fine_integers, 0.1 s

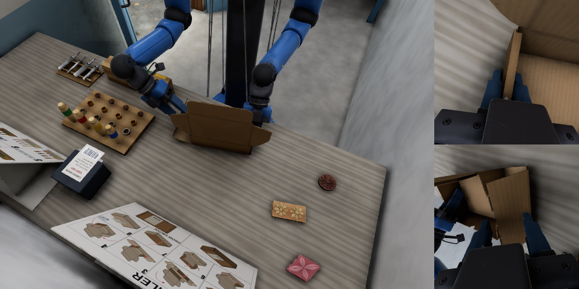R 449 -177 91, 4 63 -78, -4 -78 -63, 50. L 478 93 23, 57 -3 -82, -4 -100 1, 19. Base. Camera 960 52 770, -50 -9 -86, -16 99 -1
44886,-17660,9060,-24618,621,-268,5008,47849,9271,2287,29809,-596,9260,1915,0,0,0

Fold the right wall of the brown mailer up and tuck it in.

45050,-17639,8968,-24625,621,-251,5008,48015,9342,1699,29767,-598,9433,1915,1,-2,-3
